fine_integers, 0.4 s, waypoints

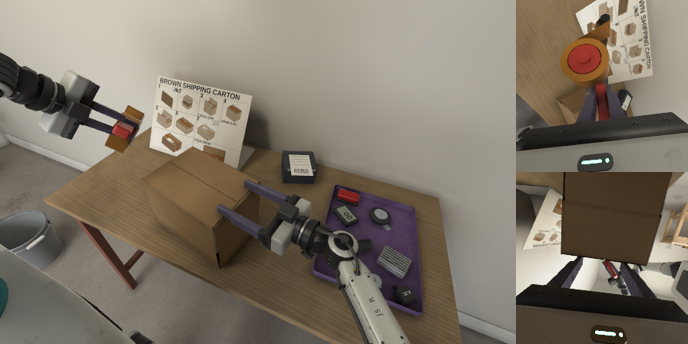R 465 -111 206, 18 98 -6, -98 18 0, 90. L 483 210 295, 66 -16 -73, 70 -21 68, 22. Base. Camera 125 -308 642, 68 29 -67, 41 -91 3
46520,-11086,20572,-11139,13365,10453,8956,48300,20966,29532,19836,15050,6150,2187,0,0,0

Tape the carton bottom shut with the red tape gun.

46610,-11282,18825,-11423,13731,10242,8951,47991,11052,36476,13291,19049,2918,23,9,-4,0
